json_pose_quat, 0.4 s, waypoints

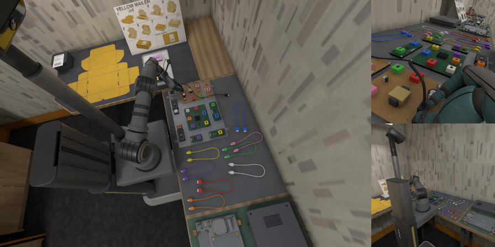R 308 388 43, 58 -2 -81, 6 -100 6, 2, tips 16 29 104, 13 49 106, 6 38 53. Base. Camera 307 -238 903, -2 41 -91, 97 -22 -12
{"arm": {"position": [0.308, 0.388, 0.043], "rotation": [0.022, 0.951, 0.036, 0.306], "gripper": 0.002, "thumb": [0.016, 0.029, 0.104], "index": [0.013, 0.049, 0.106], "middle": [0.006, 0.038, 0.053]}, "base": [0.000, 0.000, 0.000]}

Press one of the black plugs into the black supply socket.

{"arm": {"position": [0.309, 0.389, 0.036], "rotation": [0.046, 0.952, 0.049, 0.300], "gripper": 0.000, "thumb": [0.015, 0.059, 0.089], "index": [0.020, 0.016, 0.086]}}
